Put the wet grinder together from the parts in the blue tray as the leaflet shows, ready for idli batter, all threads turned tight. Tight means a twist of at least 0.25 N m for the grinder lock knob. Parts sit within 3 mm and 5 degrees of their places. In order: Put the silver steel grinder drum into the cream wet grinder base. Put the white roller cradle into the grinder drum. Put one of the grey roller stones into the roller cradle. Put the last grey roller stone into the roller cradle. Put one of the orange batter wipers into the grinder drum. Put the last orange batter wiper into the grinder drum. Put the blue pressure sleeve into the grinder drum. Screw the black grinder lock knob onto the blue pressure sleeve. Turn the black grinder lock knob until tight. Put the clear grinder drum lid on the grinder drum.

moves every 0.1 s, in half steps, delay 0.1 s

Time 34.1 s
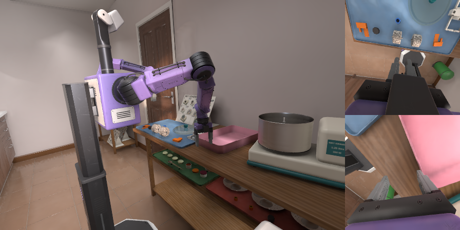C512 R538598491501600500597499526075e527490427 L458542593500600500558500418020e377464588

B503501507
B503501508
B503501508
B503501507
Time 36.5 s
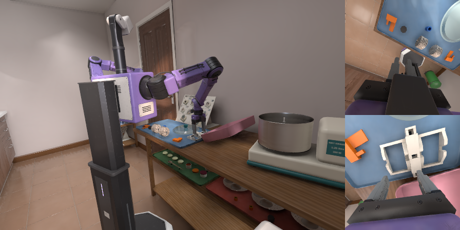C512 R539598552501600500582499557075e551490490 L428542620500600500582500443020e353464587

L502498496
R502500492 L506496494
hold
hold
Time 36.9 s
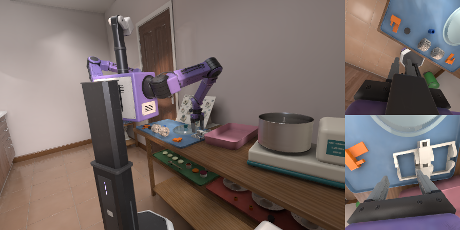C512 R539598555501600501581499558075e552490491 L427542621500600501583500444020e354464588

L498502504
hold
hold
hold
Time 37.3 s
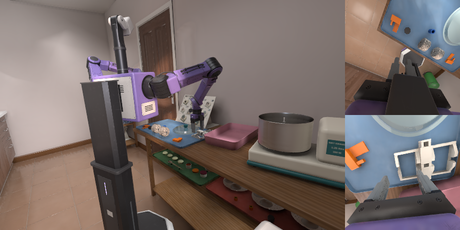C512 R538598556501600501581499559075e552490491 L426542622500600500583500445020e353464587

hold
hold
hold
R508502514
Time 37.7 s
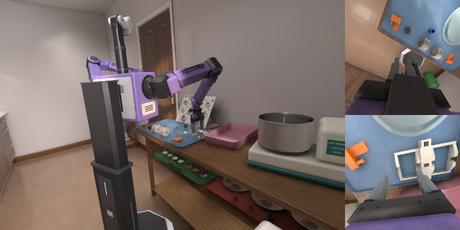C512 R538598555501600501581499559075e552490491 L426542621500600500583500445020e353464587

R516504526
R522504536498498502500
R522504536
R516504526
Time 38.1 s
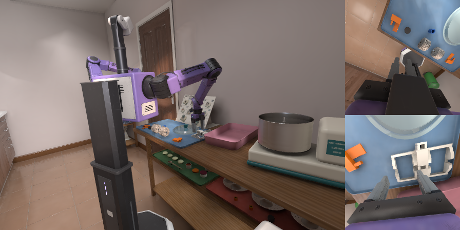C512 R541599559500600500580500559075e551492495 L426542621500600501583500445020e353464587

hold
hold
R502498500
hold
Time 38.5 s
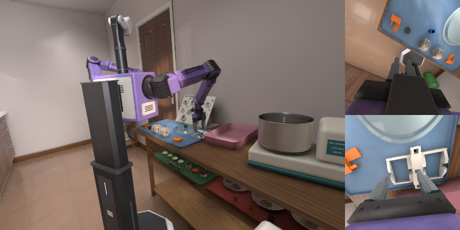C512 R542599562500600500580500560075e551493496 L426542621500600500583500445020e353464587

hold
hold
hold
R518500514
R534500528
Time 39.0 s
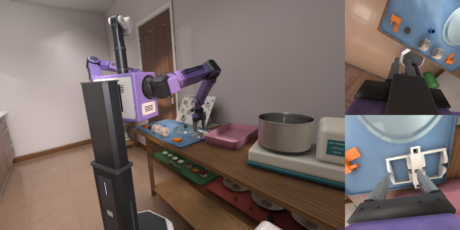C512 R542599562500600500580500560075e551493496 L426542621500600500583500445020e353464587

R548500539500502500500
R548500539
R534500528
hold
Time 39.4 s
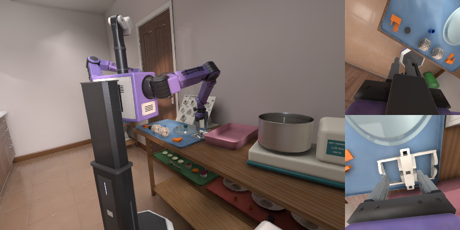C512 R550599567500600500581500559075e550496499 L426542621500600500583500445020e353464587

hold
hold
hold
hold
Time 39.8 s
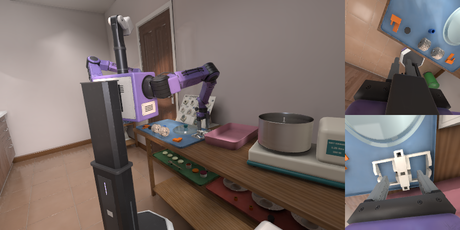C512 R551599568500600500581500559075e550496500 L426542621500600500583500445020e353464587

hold
R502514500
R502528500
R502544500
R500550500
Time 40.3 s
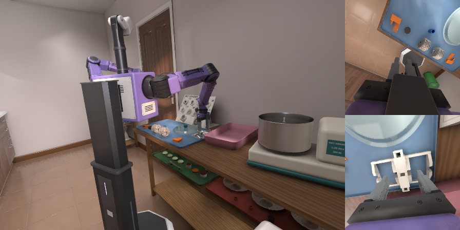C512 R551602568500600500581500559075e550498501 L426542621500600500583500445020e353464587

R500548500
R500542500
R500526500
hold
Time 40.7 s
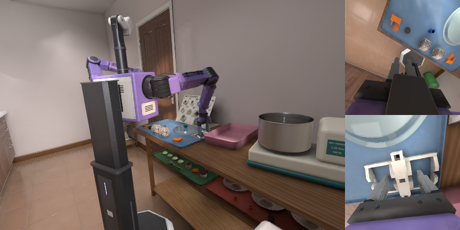C512 R551610569500600500581500559075e549502503 L426542621500600500583500445020e353464587

R500504498
hold
hold
R500500500
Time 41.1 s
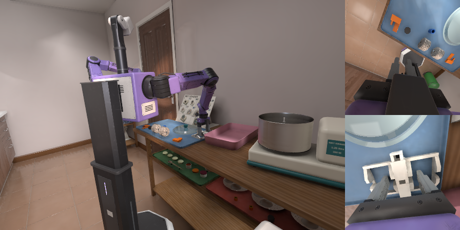C512 R551610568500600500581500559075e549503503 L426542621500600500583500445020e353464587

R500500500500500500460
R500500500500500500460
R500500500500500500460
R500500500500500500490
R500500500500500498490
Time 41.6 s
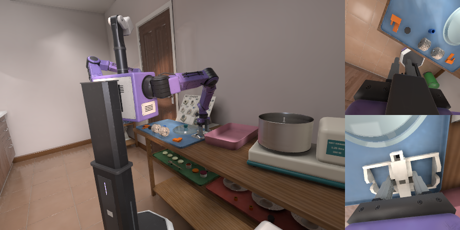C512 R551610568500600500581500559051e549503503 L426542621500600500583500445020e353464587

R500500500500500500490
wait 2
R500496500
R500476500
R500448500
R504406496
R510376484500504500500
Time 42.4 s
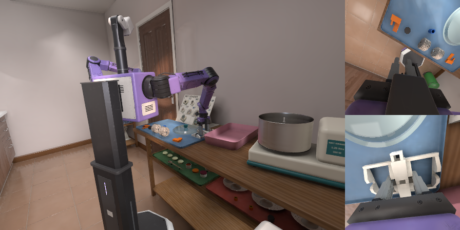C512 R551607568500600500581500559051e550501502 L427542621500600500583500445020e353464587

R529374454500514500500
R551388419500526500500
R569406393500534500500
R579416381498538500500
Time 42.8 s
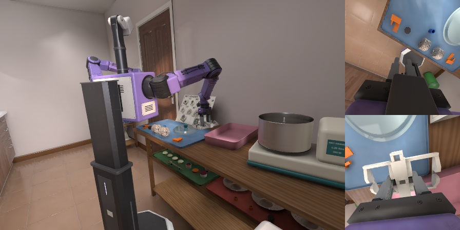C512 R555588563501600501584499554051e552490490 L426542621500600500583500445020e353464587

R580420377498540500500e504474364
R580420377498540500500
R578420377498542500500
R578422377498540500500
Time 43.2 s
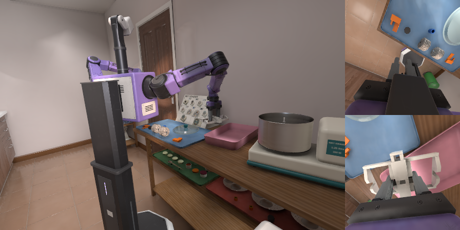C512 R570573541501600501595499532051e553485462 L427542621500600500583500445020e353464587

R578422375498540502500
R577426379498538502500e481550390
R565436399496532502500e489604410
R551450419496526500500e495630438
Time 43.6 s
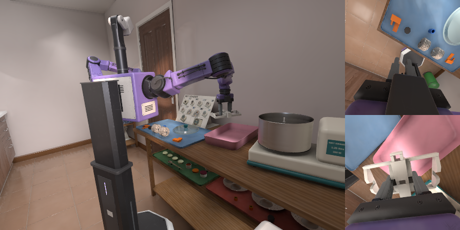C512 R582560521501600502599499510051e550494442 L427542621500600500583500445020e353464587

R541462433496522500500e496632464
R539464438498522500500e492596476
R547460423498526500500e488562478
R561452401498534500500e484540474
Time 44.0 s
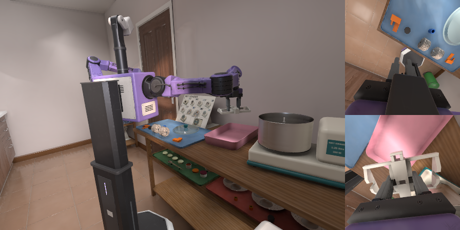C512 R590553510501600501600499498051e549513436 L427542621500600500583500445020e353464587

R577454379498540500500e482522470
R586464365498544500500
R592478361498544502500
R592490359498546500500
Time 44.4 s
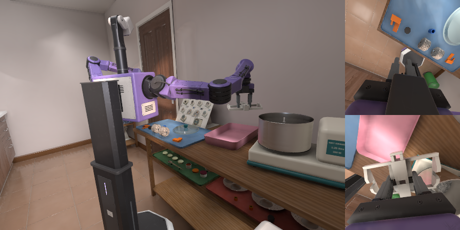C512 R601547491501600501597500476051e546517432 L426542621500600500583500445020e353464587

R592496359498546500500
R590498359498546500500
R590500363498544500500
R586502367498542500500
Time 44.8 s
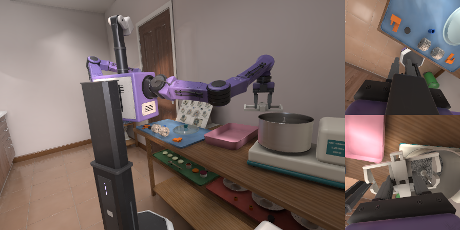C512 R616546468500600501588501452051e545516431 L427542621500600500583500445020e353464587

R571514393498534498500
R547528425498524498500
R526530460
R510520482498506498500
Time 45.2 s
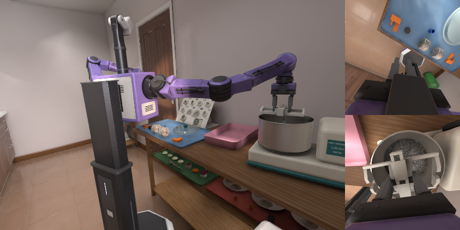C512 R627549452500600501578501437051e547513434 L427542621500600500583500445020e353464587

hold
hold
R500498500
hold
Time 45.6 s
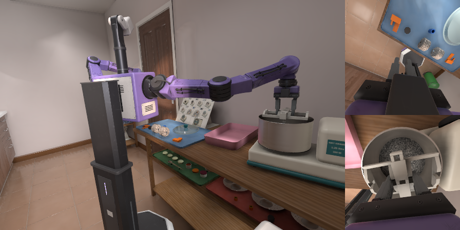C512 R628551450501600500577500436051e547513433 L427542621500600500583500445020e353464587

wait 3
R498518502
R496534502500500502500
R496546502
R498540500
